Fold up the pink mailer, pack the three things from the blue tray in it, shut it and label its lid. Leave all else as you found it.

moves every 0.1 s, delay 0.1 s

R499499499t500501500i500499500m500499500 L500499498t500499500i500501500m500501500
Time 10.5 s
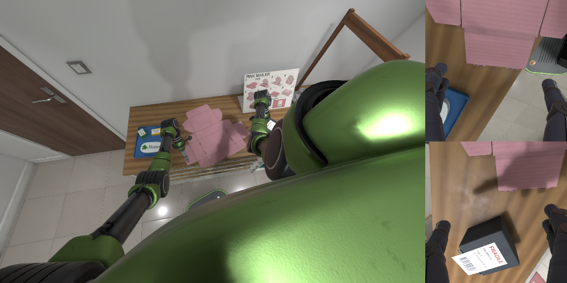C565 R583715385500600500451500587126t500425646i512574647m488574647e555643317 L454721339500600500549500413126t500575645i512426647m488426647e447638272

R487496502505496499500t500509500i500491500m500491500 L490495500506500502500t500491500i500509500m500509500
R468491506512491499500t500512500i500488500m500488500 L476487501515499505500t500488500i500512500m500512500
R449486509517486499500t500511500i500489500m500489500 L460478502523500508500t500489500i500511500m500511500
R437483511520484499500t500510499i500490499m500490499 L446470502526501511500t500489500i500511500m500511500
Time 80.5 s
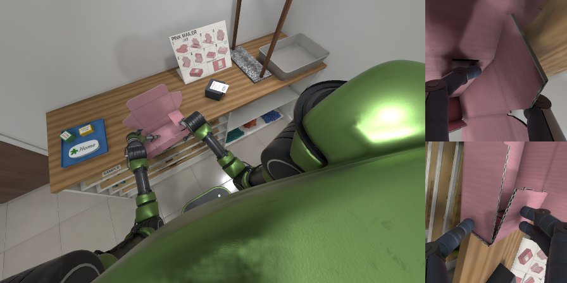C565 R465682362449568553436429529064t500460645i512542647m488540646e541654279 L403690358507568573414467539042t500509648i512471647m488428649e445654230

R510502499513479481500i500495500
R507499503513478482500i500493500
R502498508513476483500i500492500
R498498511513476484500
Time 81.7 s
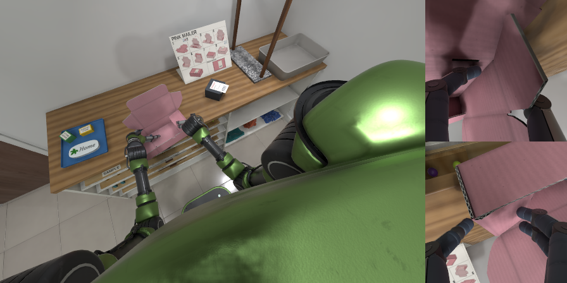C565 R461679370441568544424471442062t500459646i512536646m488540646e541655278 L403690358507568573414467539042t500509648i512471647m488428649e445654230

Ri500500501
R500502501i500500501
R500502501500500499500i500501500
Ri500501500
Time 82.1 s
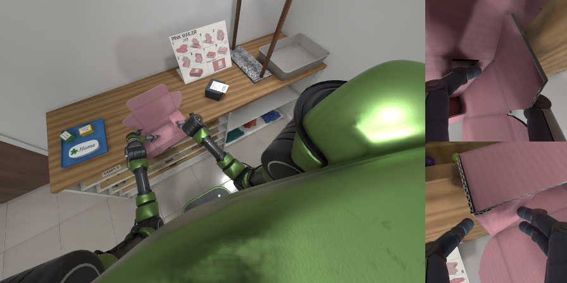C565 R461679371441568543425473439062t500459646i512537647m488540646e541655278 L403690358507568573414467539042t500509648i512471647m488428649e445654230

hold
Ri500501500
R499504500499500498500t500505499i500495500m500495500
R498508501498499496500t500505500
R497511501497499493500t500505500m500495500
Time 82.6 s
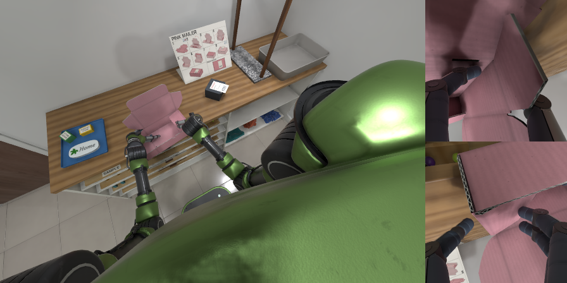C565 R461679371441568543425474439061t500460646i512538646m488539647e541654278 L403690358507568573414467539042t500509648i512471647m488428649e445654230

R496514502496499492500t500505500i500500501m500495500
R495515503496500491500t500505500i500501500m500495500
R495515503496500490500t500505500m500495500
R497514503496501490500t500505500m500495500
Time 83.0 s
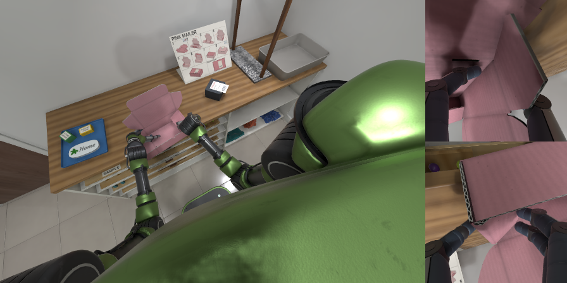C565 R460683371446574540424477440051t500467646i512537647m488533647e538654281 L403690358507568573414467539042t500509648i512471647m488428649e445654230

R498511503496501490500t500505500m500495500
R499510504496501491500t500501500m500495500
R499509504495501491500t500499500m500495500
R500509505495501491500t500507498i500494500m500496499
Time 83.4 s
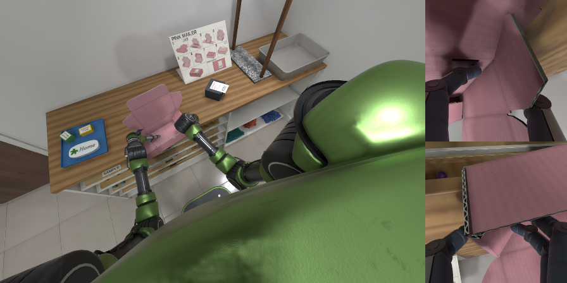C565 R459688372456582536421483441044t500471646i512537646m488527647e532653286 L403690358507568573414467539042t500509648i512471647m488428649e445654230

R500508506495501491500t500509498m500495499
R501507505496500492500t500506499i500496500m500497500
R501504504t500504500i500497500m500495500
R501503503t500504499i500496499m500494499
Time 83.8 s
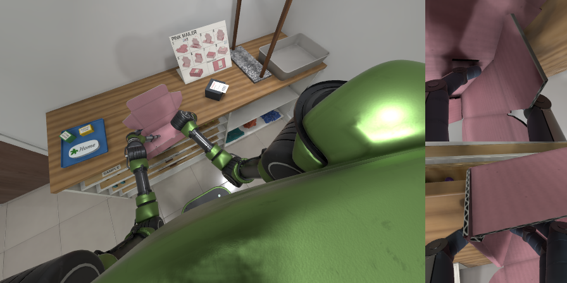C565 R459690374464588532419488442035t500477644i512532646m488525646e528652289 L403690358507568573414467539042t500509648i512471647m488428649e445654230

R502502503t500505499i500495499m500493498
R502501503499500501500t500506498i500495499m500493498
R502499503498500504500t500506499i500496500m500492499
R502497502496500506500t500506499i500496499m500491498
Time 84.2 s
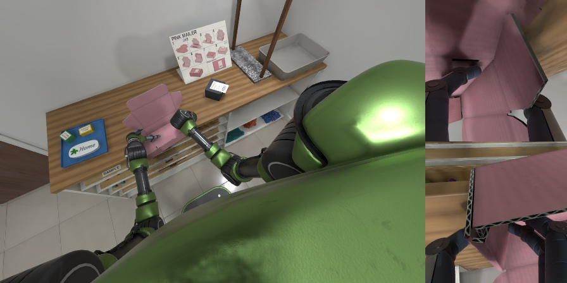C565 R460691375465588531419488442027t500481643i512527645m488522646e528652290 L403690358507568573414467539042t500509648i512471647m488428649e445654230

R502497502495500507500t500506499i500496500m500490498
R502496502495500507500t500507498i500495499m500489497
R502496502495500507500t500509498i500495499m500489497
R502496502494501508500t500509497i500495499m500489497
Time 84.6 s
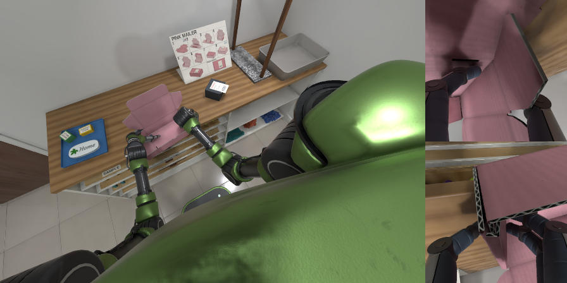C565 R460690375459587527420480443020t500483644i512523645m488519646e529652290 L403690358507568573414467539042t500509648i512471647m488428649e445654230

R502496501494501508500t500510497i500495499m500489497
R501496501495500506500t500511496i500495499m500489496
R501496500497500504500t500511496i500495499m500488496 Li500497499m500495496
R500497500t500512496i500495499m500486495 Li500495499m500491494
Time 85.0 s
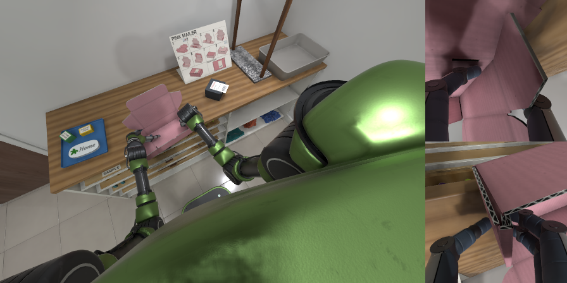C565 R461689375452585521422470445013t500486643i512517644m488516646e531652291 L403690358507568573414467539042t500509648i512471647m488428649e445654230

Rt500513495i500496499m500485494 Li500493498m500491494
R499499499502500498500t500514495i500496499m500484494 Li500491499m500487492
R499500499506500493500t500514494i500496499m500483494 Li500490500m500485492
R498501498509500489500t500515494i500496499 Li500490502m500486494
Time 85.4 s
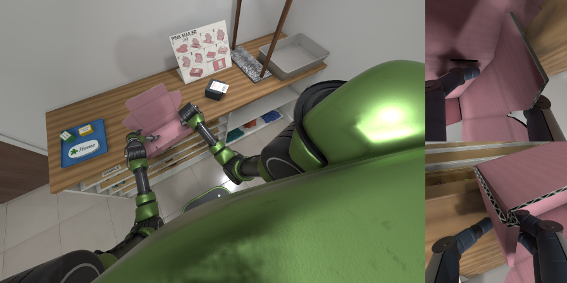C565 R461689375452585521422470445007t500489643i512512643m488514646e531652290 L402690358507567573414467538043t500507647i512469645m488426645e445654230

R497502497511500487500t500516493i500496499m500484493
R497501498509500488500t500517493i500495499m500483493
Rt500518492m500483493 Li500501502m500503503
R498500499t500519491i500494498m500483493 Li500501504m500508506
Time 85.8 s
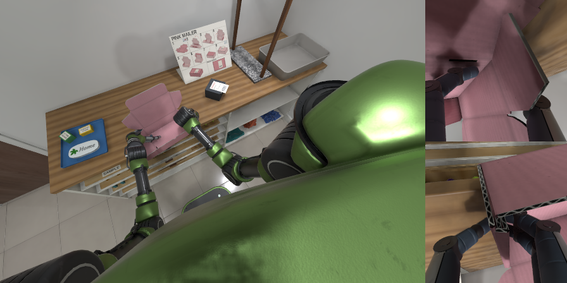C565 R461690375463588530419486442005t500489644i512510643m488511645e529652289 L402690358507568573414467538046t500507647i512468645m488420643e445654230

Rt500521489i500493497m500482492 Li500504504m500509506
Rt500522489 Li500502504m500511506
Rt500523488i500492497m500481492 Li500498503m500511504
Li500493501m500505501
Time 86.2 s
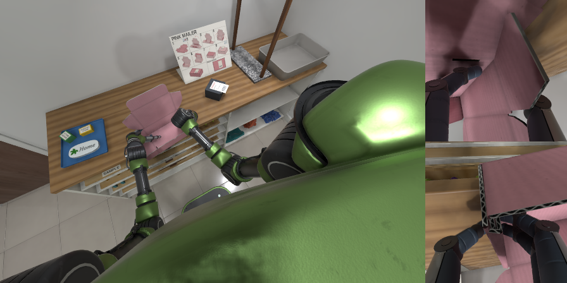C565 R461690376465588531419488442004t500489644i512510643m488511645e528652290 L403690358508568573414468540043t500509648i512474648m488425648e445654230

Rt500524487i500491496m500480491
hold
Rt500518491i500493497m500485494
Rt500505498i500498499m500495498
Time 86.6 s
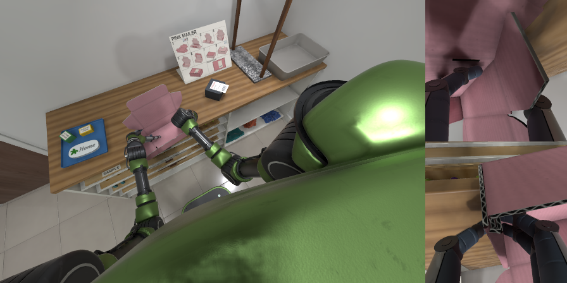C565 R461690376465588531419488442005t500489644i512510643m488511645e528652290 L403690358508568573414467539043t500509648i512473647m488424646e445654230

Rt500499500i500501500m500501500
Rt500498500i500502500m500502500
Rt500498499i500504500m500504500
Rt500496499i500505500m500505500
Rt500493500i500507502m500507500
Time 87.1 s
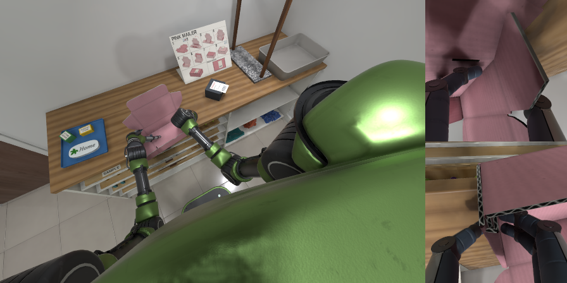C565 R461690376465588531419488442011t500485644i512512643m488514646e528652290 L403690358508568573414467539044t500509648i512473647m488423646e445654230

Rt500492501i500506503m500506501
Rt500495501i500505503
Rt500498501i500503502
Ri500502501
Rm500501500
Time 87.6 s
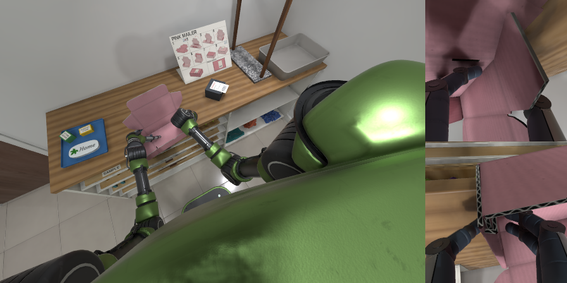C565 R461690375465588531419488442026t500478645i512520646m488520646e528652290 L403690358508568573414467539044t500509648i512473647m488423646e445654230

R501496500i500501500
R501480500
R500462500
R500449501
R501449503
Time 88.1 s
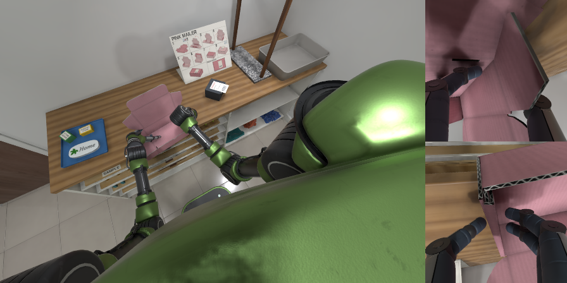C565 R461681376465588531419488442026t500478646i512521646m488521646e527651291 L403690358508568573414467539044t500509648i512473647m488423646e445654230

R504463511
R506481516
R506498517
R505508512
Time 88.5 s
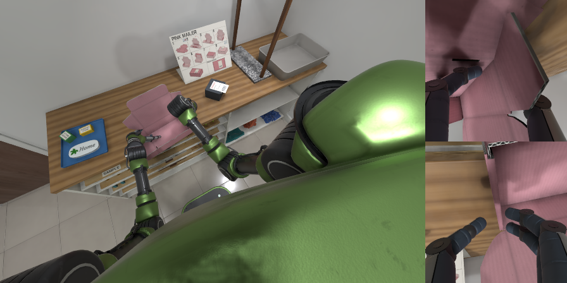C565 R462672380465588531419488442026t500478646i512521646m488521646e525650295 L403690358508568573414467539044t500509648i512473647m488423646e445654230

R503514506
R501515502
R500516501
R500515500
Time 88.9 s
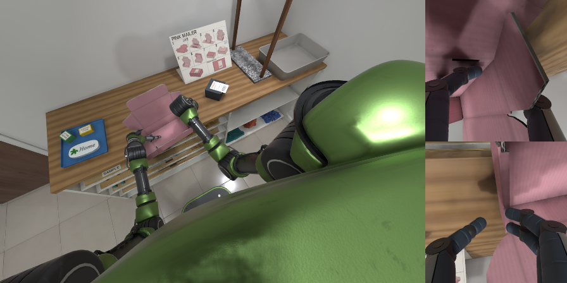C565 R463675381465588531419488442026t500478646i512521645m488521646e525650295 L403690358508568573414467539043t500509648i512473647m488423646e445654230

R501515500i500501501
Ri500501502
Ri500501503
Ri500501504 Li500496499m500500499
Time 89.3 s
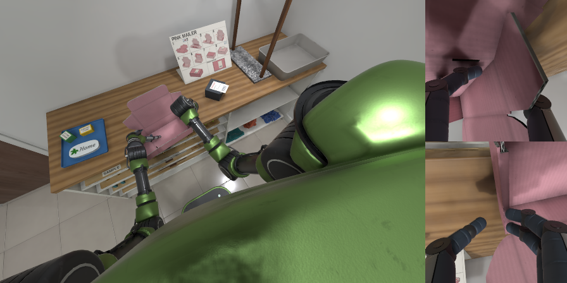C565 R462676382464588531419487442026t500478646i512521644m488521646e525650295 L403690358508567573414467539043t500509647i512473647m488423646e445654231

Li500492499m500501500
Ri500501504 Li500489498m500501499
Ri500501504 Li500487499
Ri500502504 Li500487500m500503501
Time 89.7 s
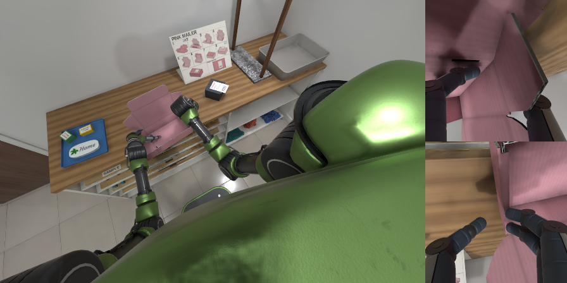C565 R462676382463588531419487442026t500478646i512521645m488521646e525650295 L403690358507567574414467539045t500508647i512469645m488423645e445654231

Ri500502504 Li500487502m500504503
Rt500499500i500503504m500502500 Li500491503m500505504
Rt500490500i500513504m500510500 L499505498t500499500i500497502m500503502
Rt500484500i500523503m500516500 L499500497t500501500i500500499m500500499
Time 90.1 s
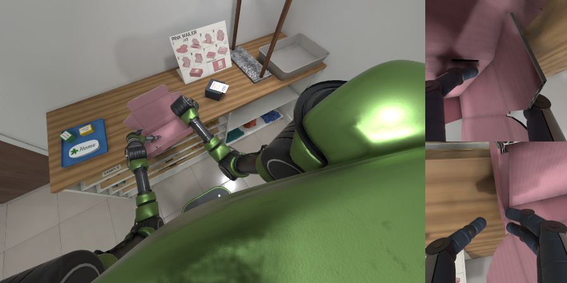C565 R462676382463588531419487442030t500475646i512521646m488524646e525650296 L403690358507567573414467539045t500508647i512468645m488423646e445654231

Ri500526503m500514500 L496496495t500501500i500498499m500497498
Ri500520500 L490492491t500502499i500496499
Ri500502498 L484490485t500504499i500495500
Ri500494498 L480488480t500512499i500491501m500501500
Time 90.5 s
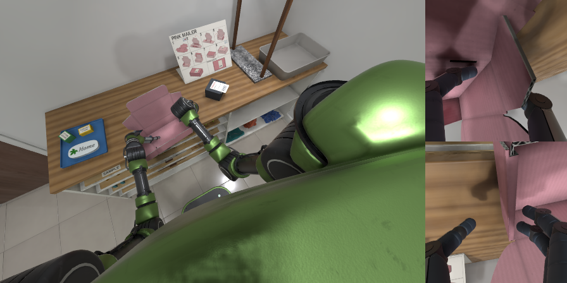C565 R463679381465589531419488442062t500462646i512546648m488537646e527650293 L401688355506568573414466539050t500511647i512465644m488421644e446654227

R501489498 L481489483495497493500t500518499i500494502m500503502
R501478500i500495499 L485489491487493480500t500523499i500498502m500504502
R499471498498504506500 L490488499480489468500t500520499i500503501
R498472493495510514500i500499500 L494488502475487461500t500512499m500504501
